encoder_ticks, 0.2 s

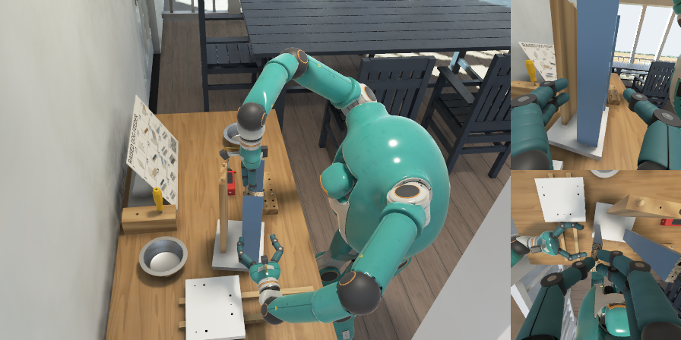R joints 137 26 -99 67 -45 85 -29, 442 82 400, -1 3 -100, 3 -100 -3, 1, tips 0 -10 146, 12 9 147, -12 7 146. L joints 87 71 -121 97 41 64 120, 421 141 209, 6 -100 2, -100 -6 4, 80, tips 0 49 145, 12 -48 147, -12 -47 146. Torso joints 477. Base. Camera 576 954 1283, -12 -72 -68, -99 13 4
3610,2340,917,2813,1538,3017,1718,1,0,-10,146,12,9,147,-12,7,146,3035,2851,675,3153,2509,2781,3418,80,0,49,145,12,-48,147,-12,-47,146,477,0,0,2048

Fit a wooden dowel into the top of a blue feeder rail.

3610,2342,917,2821,1537,3013,1721,0,0,-9,145,12,8,146,-12,7,146,3035,2851,675,3153,2509,2780,3418,80,0,50,145,12,-48,147,-12,-48,146,477,0,0,2048
